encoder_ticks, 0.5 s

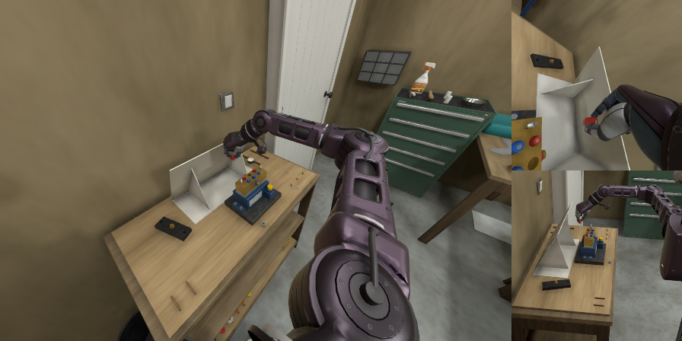R joints 98 82 -96 91 104 -46 -46, 519 -414 265, 32 -18 -93, 72 68 12, 4, tips 14 26 105, 14 50 105, 6 37 56, -8 35 49, -18 34 45. Torso joints 739. Base. Head -49 39. Camera 106 -68 631, 50 -58 -64, -76 -65 0
3165,2986,953,3082,3234,1526,1525,4,14,26,105,14,50,105,6,37,56,-8,35,49,-18,34,45,739,0,0,2048,1487,2495

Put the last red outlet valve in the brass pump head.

3063,3044,936,3001,3464,1548,1184,0,14,33,103,14,44,104,6,37,56,-8,35,49,-18,33,46,739,0,0,2048,1487,2495
